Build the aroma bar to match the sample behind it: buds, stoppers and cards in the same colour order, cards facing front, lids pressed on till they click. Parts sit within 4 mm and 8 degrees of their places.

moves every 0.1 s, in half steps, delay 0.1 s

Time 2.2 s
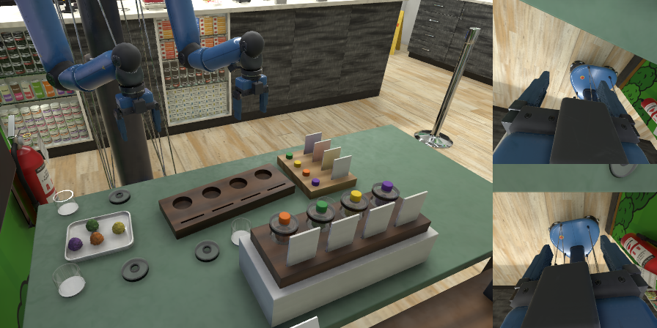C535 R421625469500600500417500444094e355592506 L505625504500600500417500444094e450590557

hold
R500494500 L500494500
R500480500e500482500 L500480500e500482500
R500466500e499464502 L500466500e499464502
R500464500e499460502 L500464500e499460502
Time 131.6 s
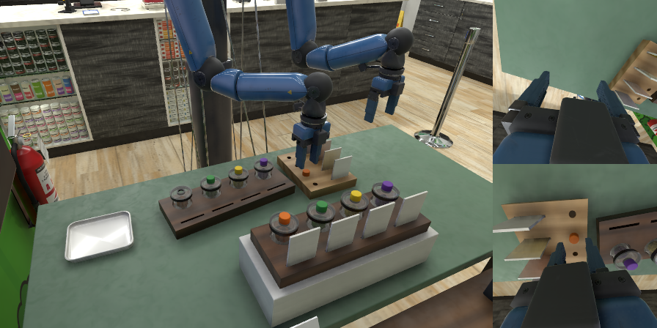C535 R546636445500600500414500449041e474581480 L608617487500600500417500444094e553583539

hold
hold
R500516500
R500532500
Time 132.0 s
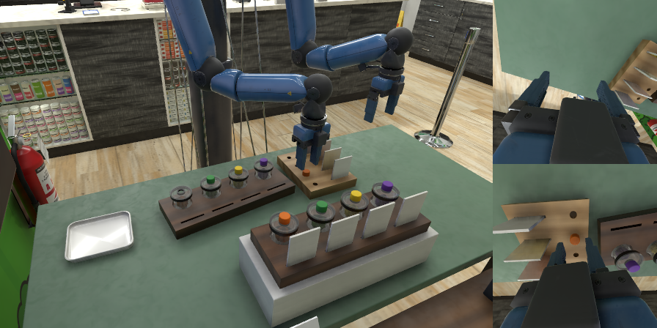C535 R546638445500600500414501449041e474581480 L608617487500600500417500444094e553583539

R500534500
R500528500
R500516500
hold
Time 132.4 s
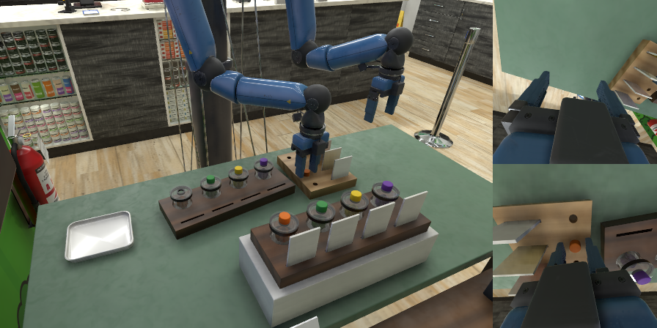C535 R546644445500600500414500449041e474581480 L608617487500600500417500444094e553583539

hold
R499498502499500502460
hold
hold
hold
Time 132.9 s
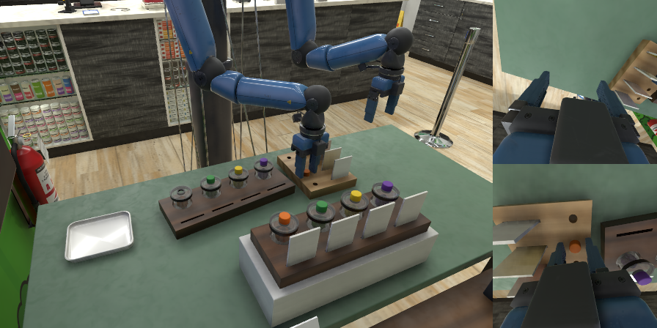C535 R546644445500600500414500449041e474581480 L608617487500600500417500444094e553583539

hold
hold
R500496500
R498482499
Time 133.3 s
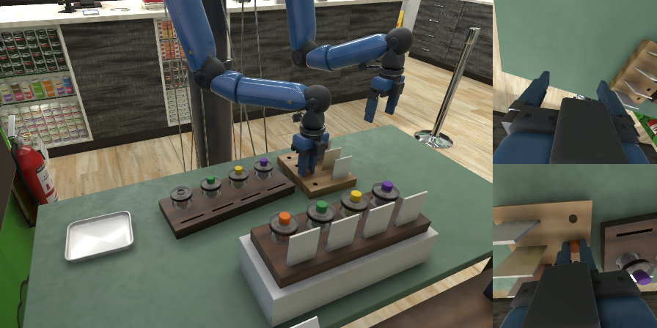C535 R546644445500600500414500449021e474581480 L608617487500600500417500444094e553583539

R495466496
R482460491
R465460480
R443468469
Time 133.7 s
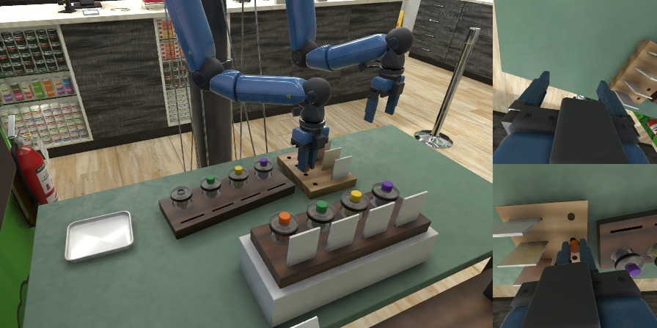C535 R544638444500600500414500449021e473581481 L608617487500600500417500444094e553583539

R424476461
R412480457
R410482456
R409484457
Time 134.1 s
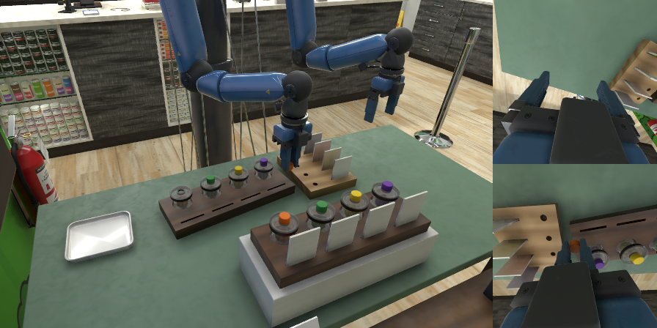C535 R529632436500600500414500449021e464583482 L608617487500600500417500444094e553583539

R409486457
R405486459
R405484459
R405486462
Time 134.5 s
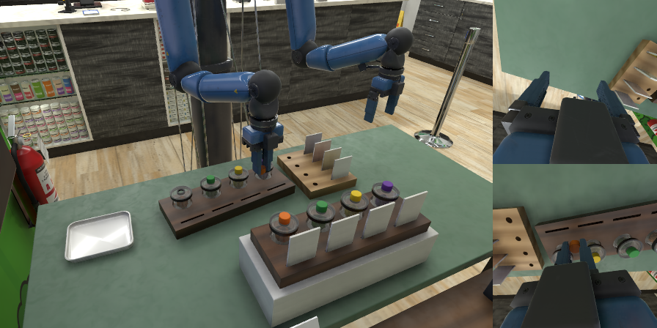C535 R509628427500600500414500449021e456584485 L608617487500600500417500444094e553583539

R404488463
R403488465
R402490469
R402494472
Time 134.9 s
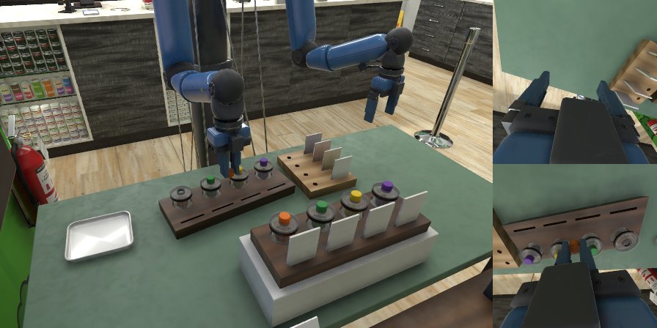C535 R488625419501600500414501449021e452585488 L608617487500600500417500444094e553583539

R403498475
R411506481
R423514488
R447520494
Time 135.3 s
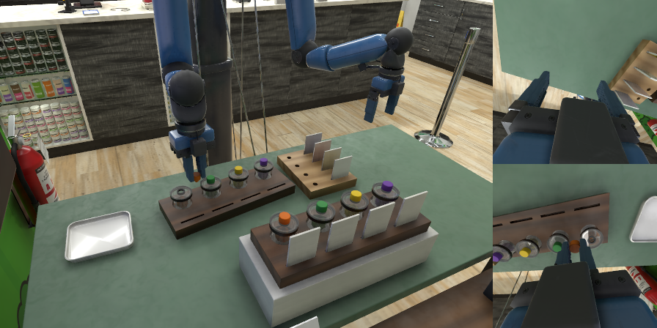C535 R468625414501600500414500449021e450585489 L608617487500600500417500444094e553583539

R468524498
R486516499
R496506499
hold
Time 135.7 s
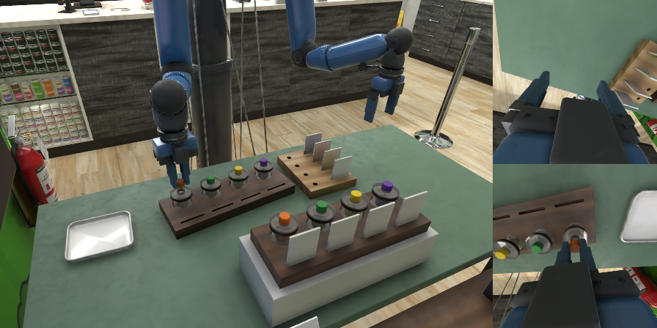C535 R459629413500600500414500449021e450585491 L608617487500600500417500444094e553583539

hold
R500508500
R499516502
R500518503
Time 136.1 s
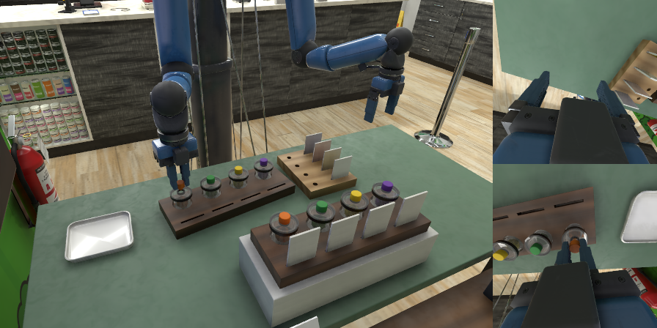C535 R459630413500600500414500449021e450585491 L608617487500600500417500444094e553583539

R502516501
R500514500
R500512500
R500508500
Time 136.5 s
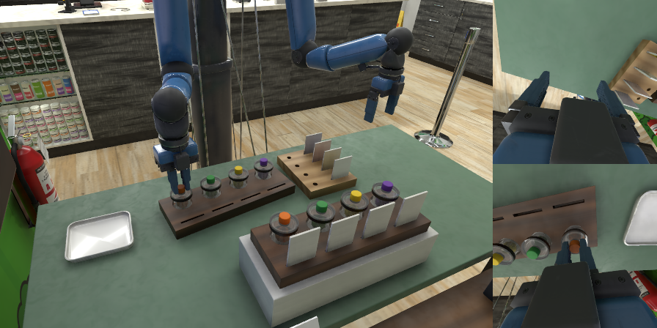C535 R459634413500600500414500449021e450585492 L608617487500600500417500444094e553583539

R500504500
hold
hold
R500504500501498498514
hold
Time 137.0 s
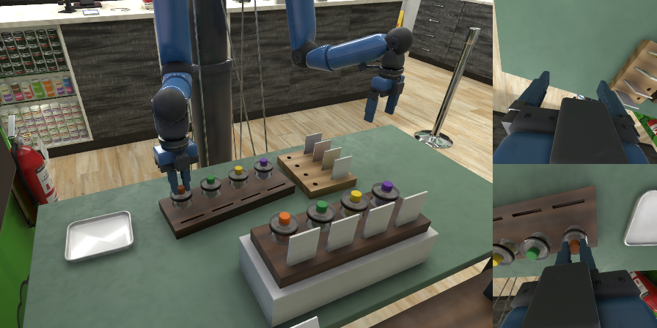C535 R459634413500600500414500449021e449585492 L608617487500600500417500444094e553583539

R500504500500500500500
hold
hold
hold
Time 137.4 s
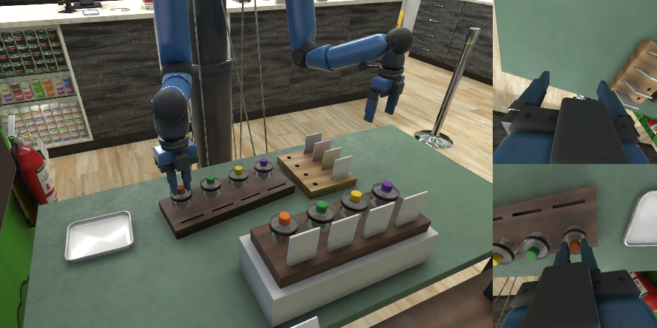C535 R459634413500600500414500449032e449585492 L608617487500600500417500444094e553583539

R500488500
R502470501
R511458506500496500500
R527458514500490500500
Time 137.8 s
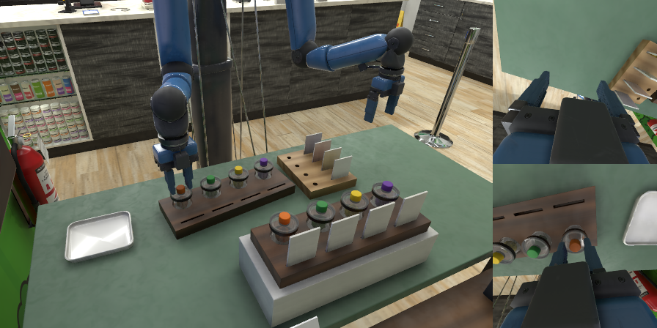C535 R460631413500600500414500449035e450585491 L608617486500600500417500444094e553583539

R548464522500480500500
R569472528500472500500
R584478532500468500500
R591486536501464498500
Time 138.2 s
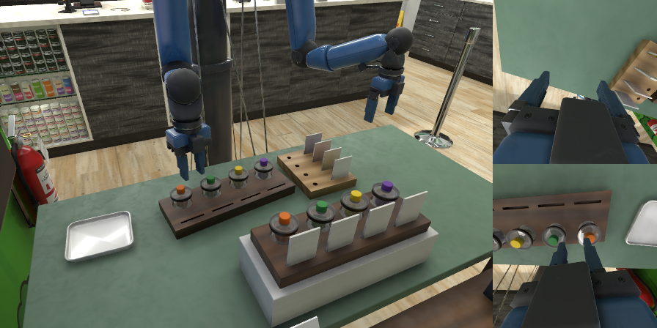C535 R469624417500600500422499437035e449585492 L608617487500600500417500444094e553583539

R591490536501464498500
R593494534501464498500
R594496532501464498500
R594498532501464498500
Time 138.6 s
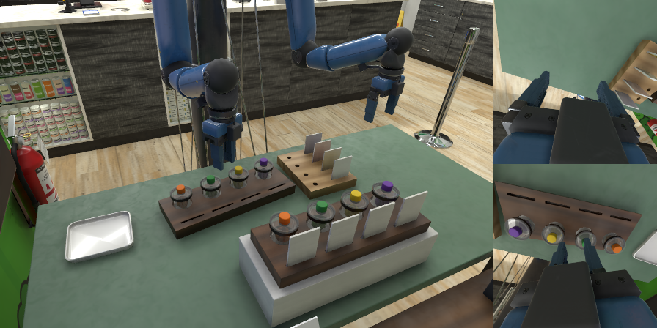C535 R490621425500600500442499419035e450585491 L608617487500600500417500444094e553583539

R595496534501464498500
R594498535501462498500
R594496532501462498500
R594496532500464500500
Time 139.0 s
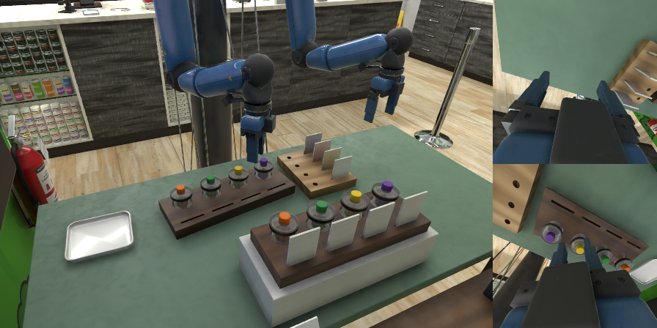C535 R510621433500600500466500406035e455585487 L608617486500600500417500444094e553583539

R595496534500464500500
R595496534501464498500
R594496532501464498500
R594498532501464498500
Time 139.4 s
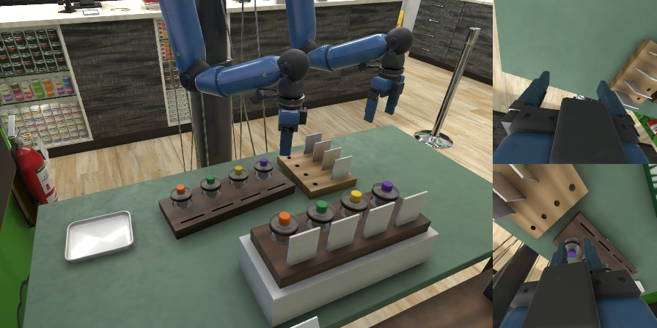C535 R530620440499600500493500400035e466583482 L608617487500600500417500444094e553583539

R593500534501464498500
R594500535500464497500
R588504533500466497500
R579510531501468498500
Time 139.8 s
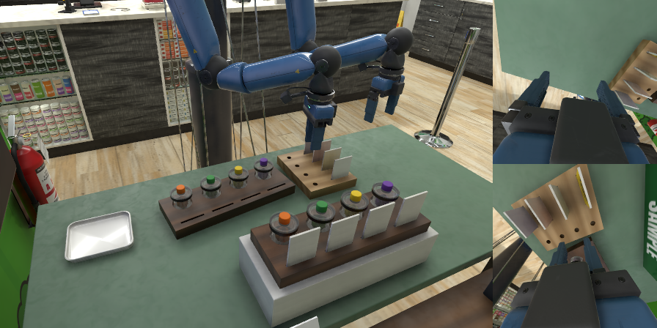C535 R553620449500600500524500403035e483577479 L608617487500600500417500444094e553583539

R562518525501474498500
R539524518500484500500
R520520510500492500500
hold
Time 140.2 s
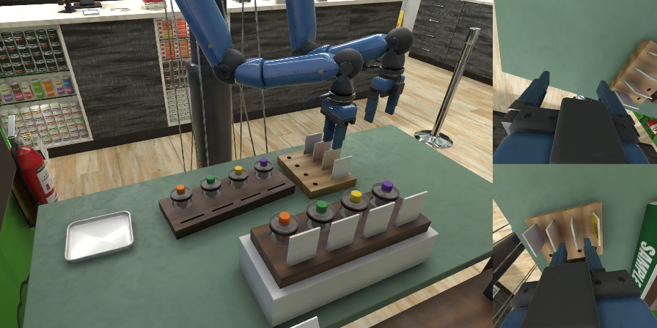C535 R565625454499600500540501408035e490574479 L608617487500600500417500444094e553583539

R502500501500500497500
R500500500
hold
R500510500500500500488
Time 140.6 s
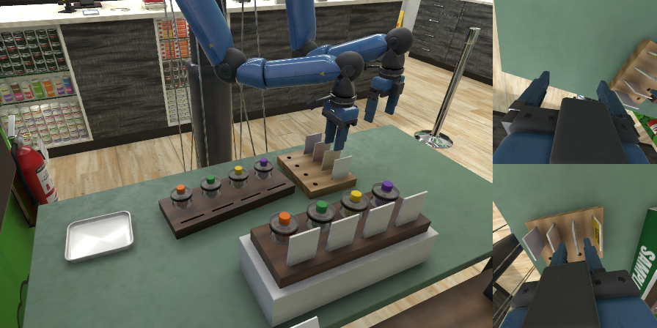C535 R566625454500600500540500408035e490574479 L608617487500600500417500444094e553583539

R501528498
R501536496
R500532497
R500522500
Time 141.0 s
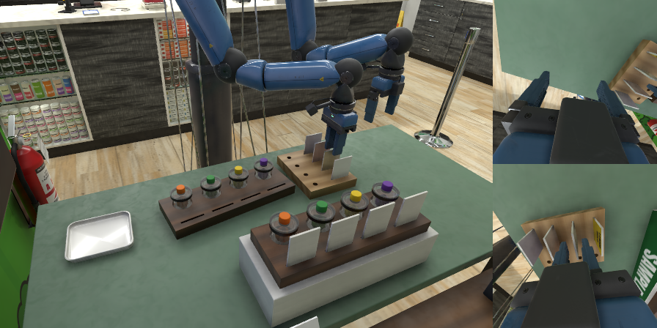C535 R566631453500600500540500408023e490574479 L608617487500600500417500444094e553583539

hold
R500502500
hold
hold
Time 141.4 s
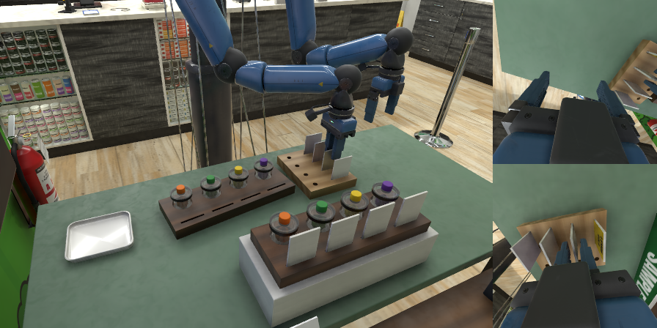C535 R566633454500600500540500408023e490574479 L608617487500600500417500444094e553583539

R500498500500500500478
hold
hold
hold
hold
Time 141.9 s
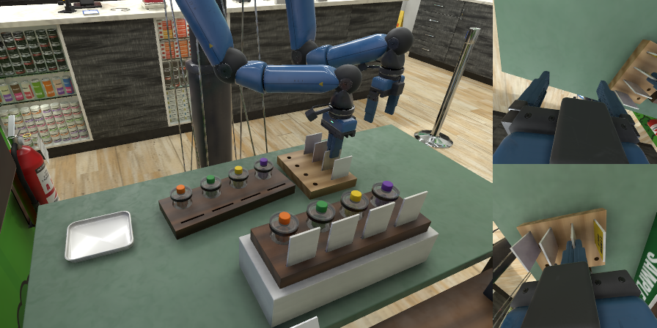C535 R566633454500600500540500408004e490574479 L608617487500600500417500444094e553583539

hold
R500490500
R500472500
R498458499
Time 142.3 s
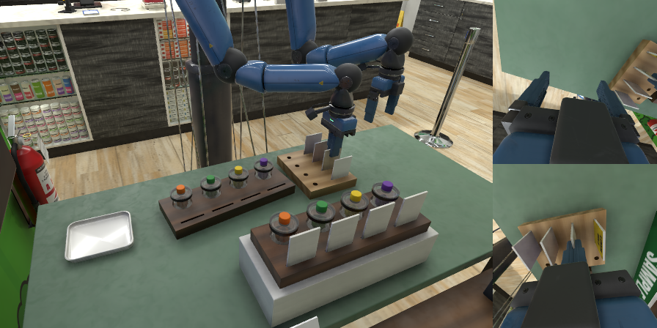C535 R566632454500600500540500408003e490574479 L608617487500600500417500444094e553583539

R494452498
R482456491
R465464480
R442476467500498500500
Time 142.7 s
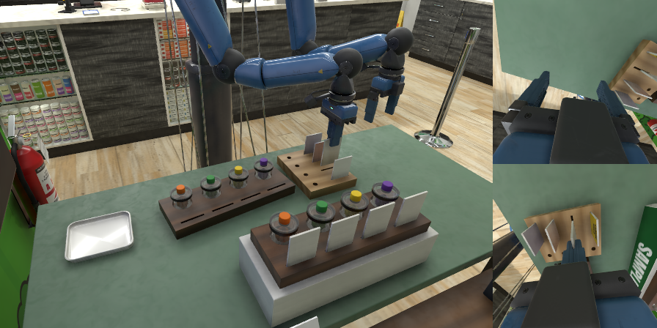C535 R563622452500600500540500408003e489575479 L608617487500600500417500444094e553583539

R423488455500496500500
R411496451
R408498449500498503500
R407498448500496503500
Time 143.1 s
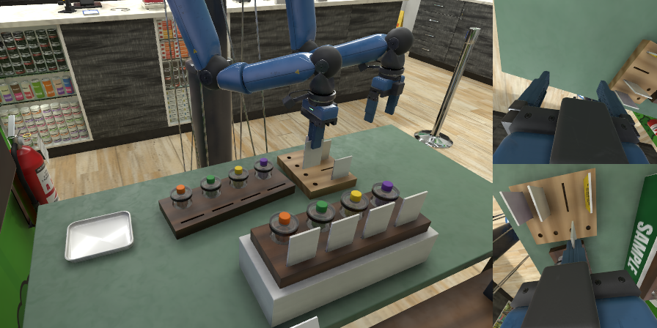C535 R546619442501600500542500409003e478579478 L608617486500600500417500444094e553583539

R408498449499496502500
R408500449499496502500
R407500448
R407500448500498500500
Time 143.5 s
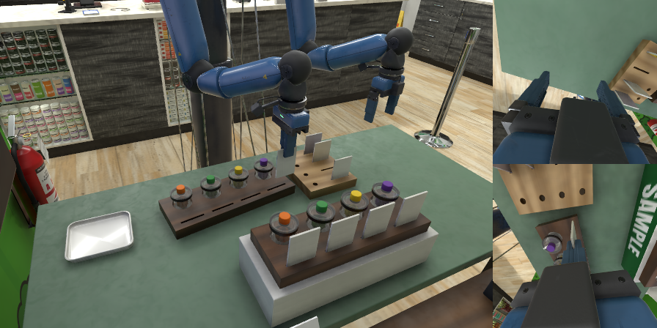C535 R526619431500600500545500411003e467582479 L608617487500600500417500444094e553583539

R407500448500496500500
R408500449499496502500
R408498449499496502500
R408498446
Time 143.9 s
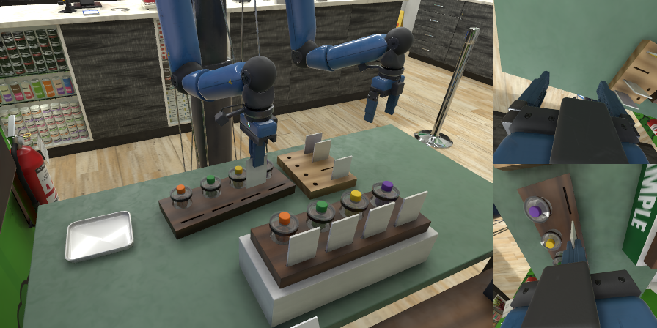C535 R506619420501600501547500412003e460584480 L608617486500600500417500444094e553583539

R408500446499498502500
R407502448499496502500
R407504448499496502500
R412508450499496502500
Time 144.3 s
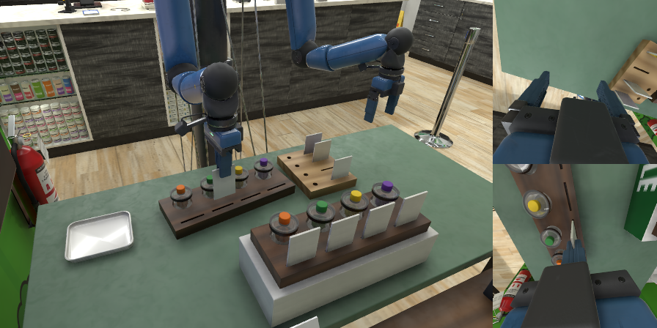C535 R485619408501600501549500413003e456584479 L608617487500600500417500444094e553583539

R420514453
R437520461499498502500
R460526474
R480522487
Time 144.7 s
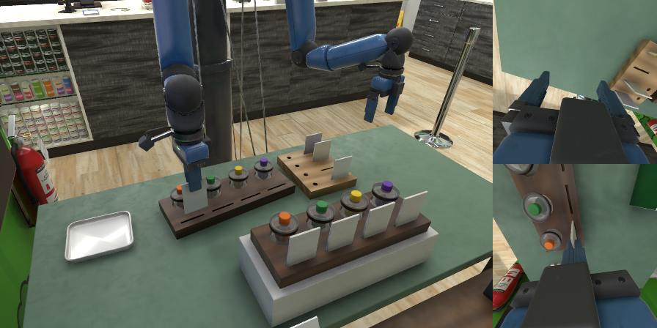C535 R469623399501600500551500414003e453583475 L608617486500600500417500444094e553583539

R494510495
hold
hold
R499508502
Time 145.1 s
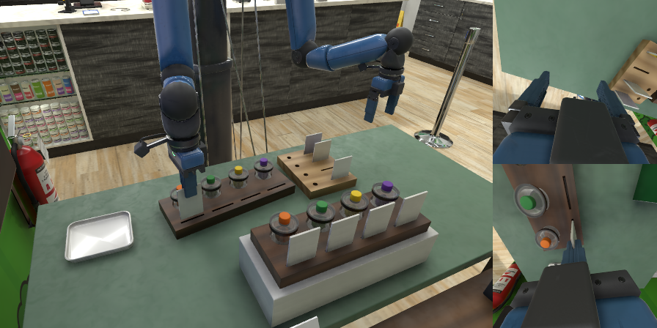C535 R468625398500600500551500414003e453583475 L608617487500600500417500444094e553583539

R500516503
R502522501
R500524500
R500524500
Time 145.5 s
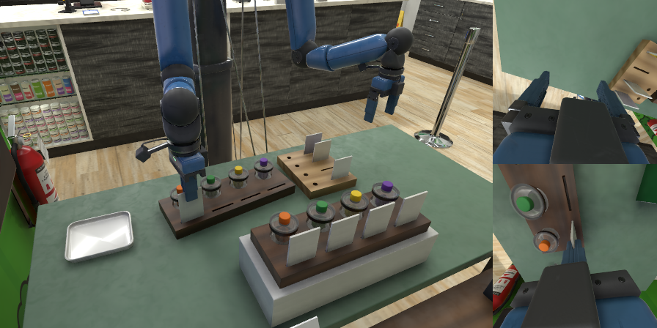C535 R468629398500600500551500414003e453583476 L608617486500600500417500444094e553583539

R500518500
R500510500
hold
hold
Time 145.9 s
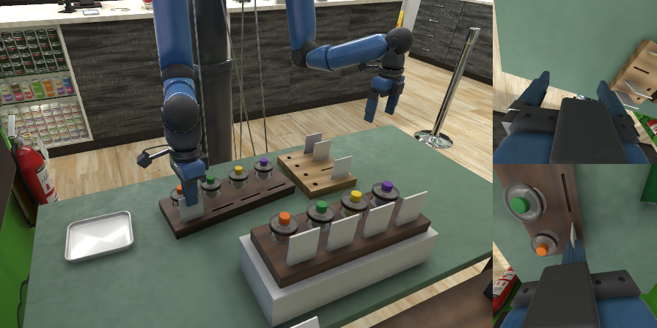C535 R468632398500600500551500414003e453583476 L608617487500600500417500444094e553583539

hold
R500502500500500500519
hold
hold
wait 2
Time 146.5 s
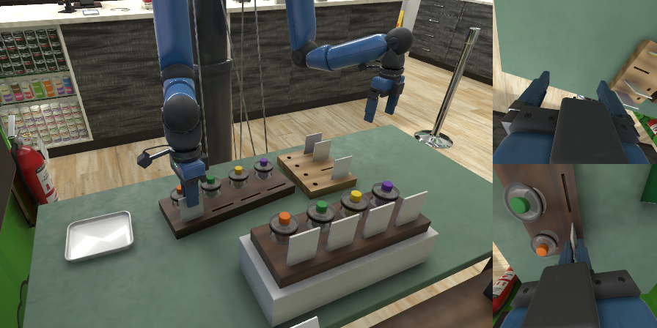C535 R468632398500600500551500414019e453583476 L608617487500600500417500444094e553583539

hold
R499488502
R499470502
R503458502
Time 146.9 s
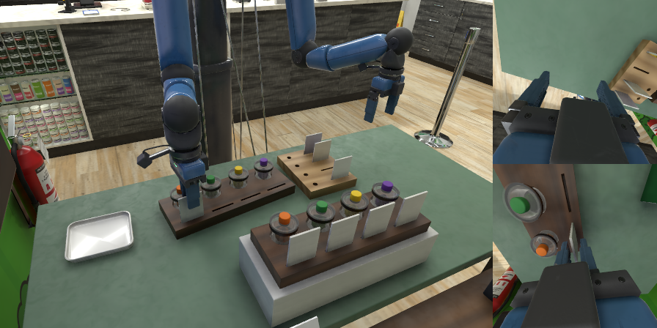C535 R468631398500600500551500414022e453583476 L608617486500600500417500444094e553583539

R512456507
R526462518
R546472536500502500500
R562482554
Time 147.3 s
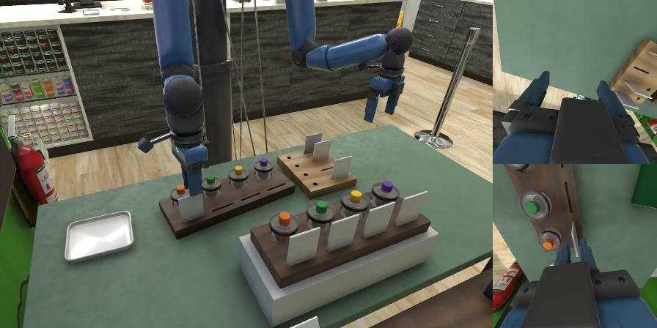C535 R471622400500600500551500414022e453583476 L608617486500600500417500444094e553583539

R574490565500504500500
R579496571
R579500571503502500500
R579500571503504500500
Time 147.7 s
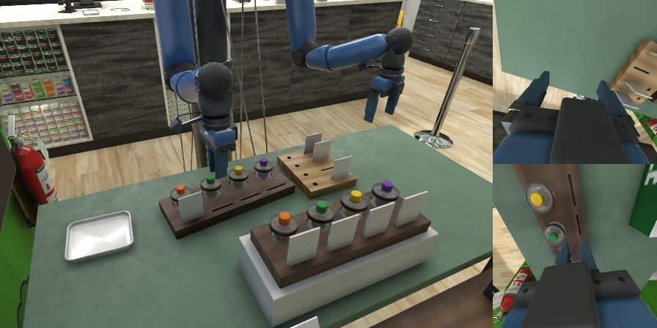C535 R486620413499600499549499413022e454584483 L608617487500600500417500444094e553583539

R578500573501504498500
R578500573501504498500
R579500574
R581500575501502498500
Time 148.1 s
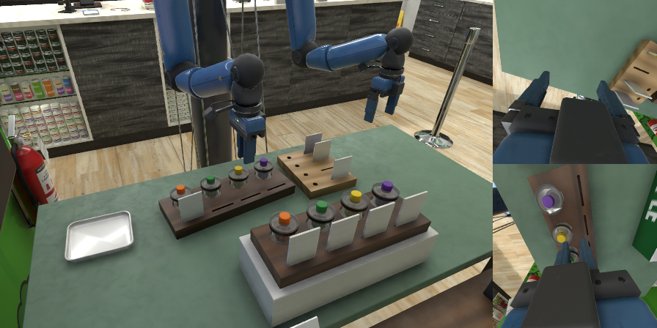C535 R503620429499600500546500411022e454585487 L608617486500600500417500444094e553583539

R579500574501504498500
R580498573501504498500
R580498573501504498500
R580500573
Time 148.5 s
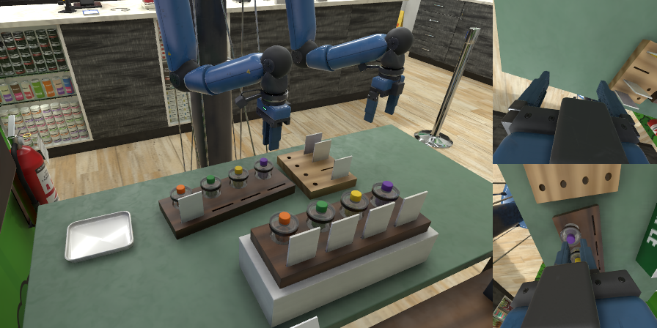C535 R521619446499600500544500410022e457585487 L608617487500600500417500444094e553583539

R580500573501502498500
R580500573501504498500
R582502571501504498500
R580508567501504498500
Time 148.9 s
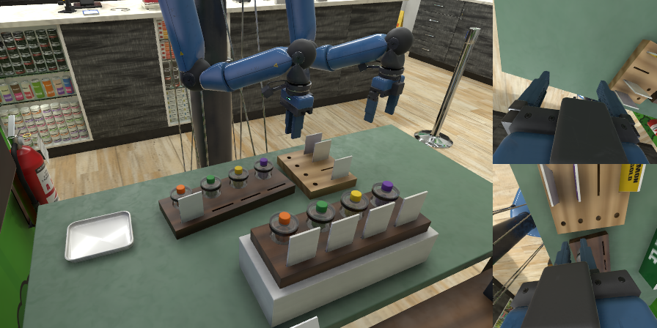C535 R538619462499600500542500409022e466583487 L608617486500600500417500444094e553583539

R573514562
R560520547501502498500
R539524528
R520522513
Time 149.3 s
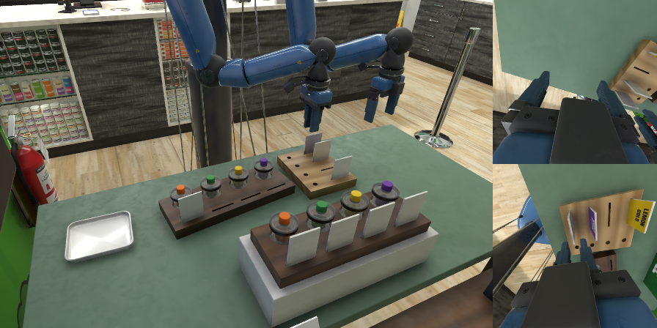C535 R553622475500600500540500408022e476581488 L608617487500600500417500444094e553583539

R508510506
R502502501
hold
hold
